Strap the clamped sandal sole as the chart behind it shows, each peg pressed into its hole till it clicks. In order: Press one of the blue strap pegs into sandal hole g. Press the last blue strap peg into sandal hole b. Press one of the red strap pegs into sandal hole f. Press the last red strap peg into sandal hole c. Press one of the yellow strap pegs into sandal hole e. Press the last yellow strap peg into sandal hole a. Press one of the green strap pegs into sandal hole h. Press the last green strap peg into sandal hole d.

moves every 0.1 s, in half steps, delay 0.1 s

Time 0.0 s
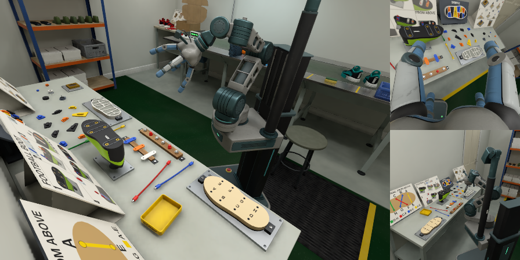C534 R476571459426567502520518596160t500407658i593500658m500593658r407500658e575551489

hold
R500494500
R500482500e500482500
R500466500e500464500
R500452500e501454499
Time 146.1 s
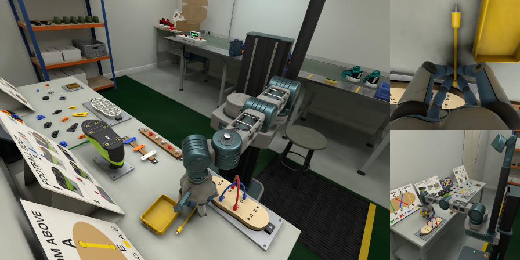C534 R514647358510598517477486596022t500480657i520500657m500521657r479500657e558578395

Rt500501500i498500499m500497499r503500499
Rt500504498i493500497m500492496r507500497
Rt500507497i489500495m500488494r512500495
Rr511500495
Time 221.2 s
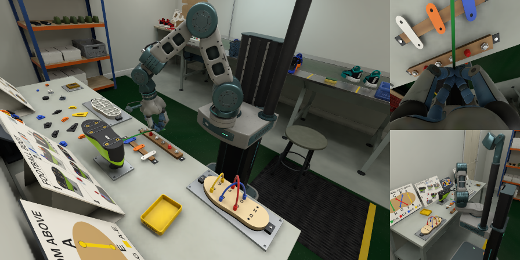C534 R470633445519598510533484593005t500487658i512500658m500511657r489500657e509519432

R566502425499494499500
R562502421500492500500
R556502419499490501500
R549502417497488500500e544504476
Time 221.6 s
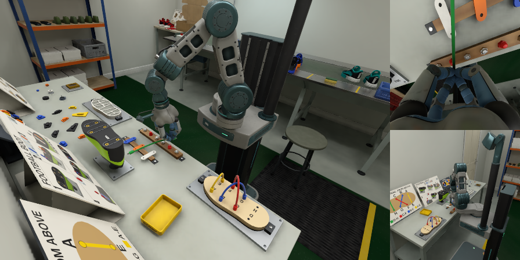C534 R484633428518598510530484594005t500487658i512500658m500511657r489500657e521516427

R543502415499484499500
R539502414500482500500
R533504411499482501500
R533504411497482500500
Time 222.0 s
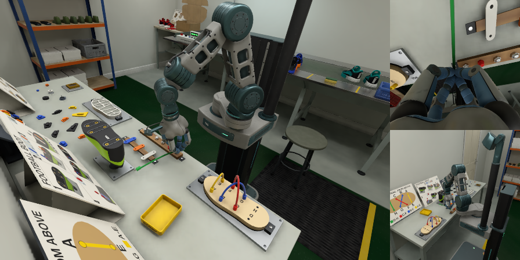C534 R493633410517598512519485597005t500487658i512500658m500511657r489500657e529517420

R535504409497480500500
R533504411497478500500
R532504410499480501500
R533504411499480501500
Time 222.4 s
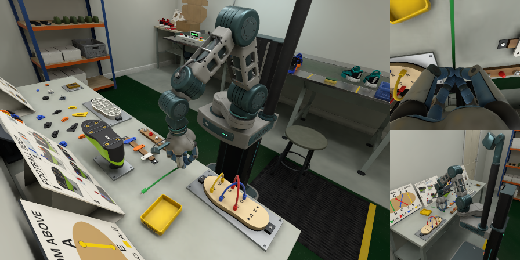C534 R500634390515598514505486599005t500487658i512500658m500511657r489500657e531520413

R533504411497480500500
R532504412497480500500
R529506421500482500500
R527510435503486497500
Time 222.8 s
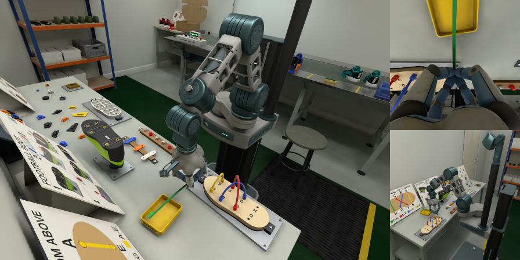C534 R507635371512598515490486599005t500486658i512500658m500511657r489500657e534523403

R519514455505492494500
R513518471510496493500
R512518484511498491500
R511518491511500491500
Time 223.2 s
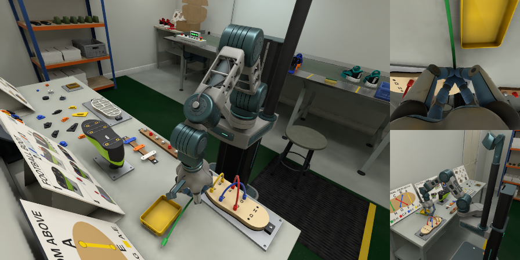C534 R511637361513597520483482597005t500486658i512500658m500511657r489500657e532529394

R508518494510500493500
R507518493510500493500
R507520495508500494500
R504520498504500496500
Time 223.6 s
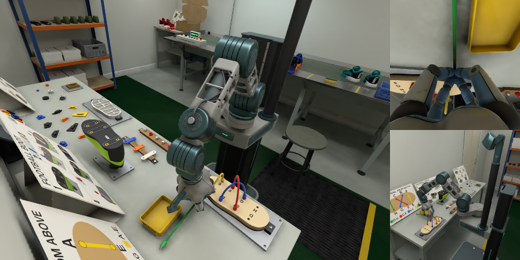C534 R514642359520594529481475595005t500486658i512500658m500511657r489500657e529535388

R501512501
R500504500
hold
hold
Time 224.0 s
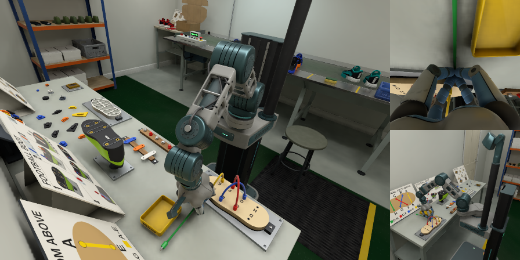C534 R514644358522593531480473594005t500487658i512500658m500511657r489500657e527537386

hold
hold
Rt500505497i493500496m500494497r505500497
Rt500500498i499500498m500500499r499500499
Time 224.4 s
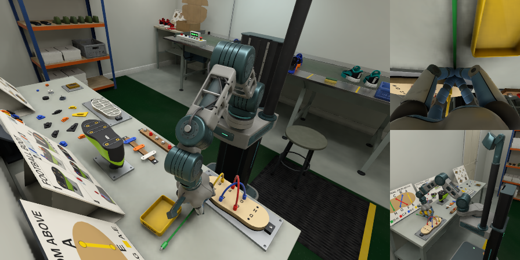C534 R514644358522592531480473594005t500487658i512500658m500511657r489500657e527537386

Rt500494499i506500499m500507500r493500500
R500504500500500500500t500493500i509500500m500509501r491500501
Rt500494501m500508501r492500501
hold
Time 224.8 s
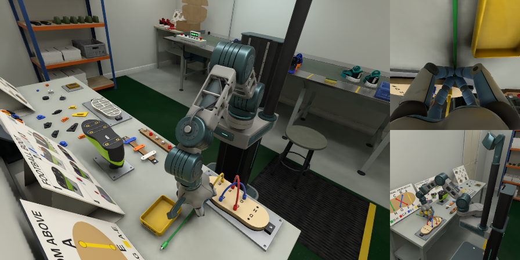C534 R514645358522592531480473594014t500482657i516500657m500516657r484500657e527538386

hold
hold
hold
hold
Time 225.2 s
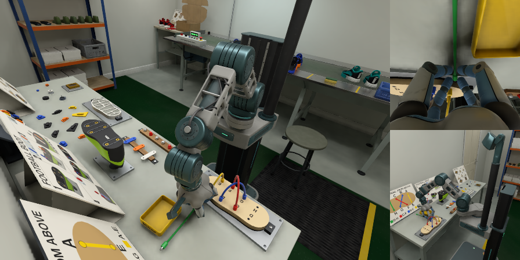C534 R514645358522592531480473594021t500480657i521500657m500521657r479500657e527538386

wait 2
R500500500496500504500
R500500500492500506500
R500500500489500506500
R499500499488500508500
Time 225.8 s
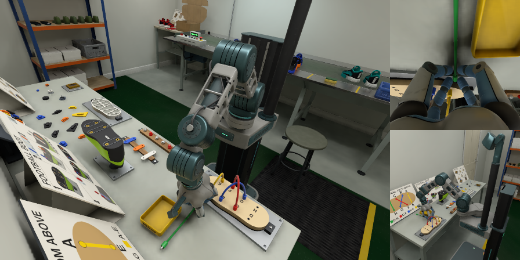C534 R514645358520593529481474595021t500480657i521500658m500521657r479500658e528536387

R499502499488500510500
R499502499488500510500
R499506499490500507500
R500508500493498505500
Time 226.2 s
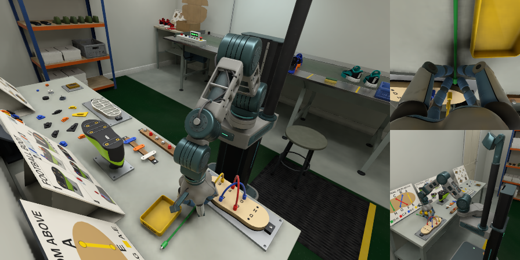C534 R514645358513597520482483597022t500480657i521500658m500521657r479500658e532533390

R500506500
hold
hold
Rt500505500i495500500
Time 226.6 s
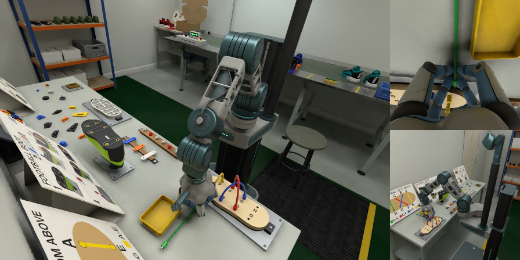C534 R513646358511598517482485597022t500480657i521500658m500521657r479500658e533532391

hold
Rt500505500i495500500
Rt500501499i498500499m500498499r503500499
Rt500504498i493500497m500492497r508500497
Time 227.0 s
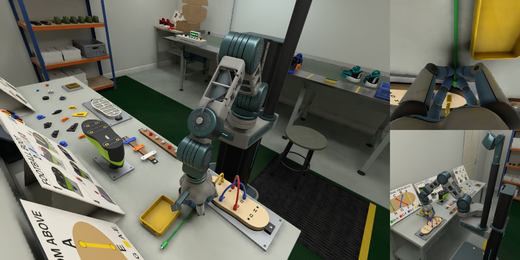C534 R513646358511598517482485597018t500484658i517500658m500521657r479500658e533532391

Rt500507496i489500494m500487495r513500495
Rt500508496i488500493m500487494r513500494
Rt500506497i490500495m500493497r507500497
Rt500503499i495500498m500498499r502500499
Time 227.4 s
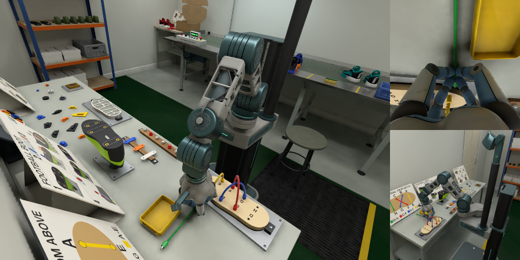C534 R513646358511598517482485597010t500486657i515500657m500515655r486500655e533532391

Ri496500499m500499500r501500500
Ri496500498
hold
Ri495500498
